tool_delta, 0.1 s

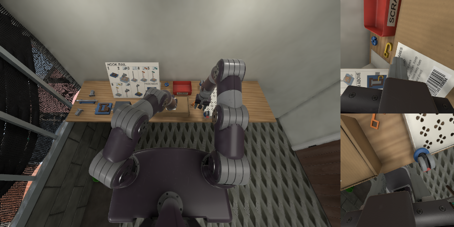R 217 767 489, -1 100 0, 97 1 -23, 50. L 6 811 599, 0 70 71, 1 71 -70, 0. Base. Head 0 60. Camera 906, 0 87 50, 100 0 0

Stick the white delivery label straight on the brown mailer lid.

R500500500500500500501 L500505505501500500501 B500500500
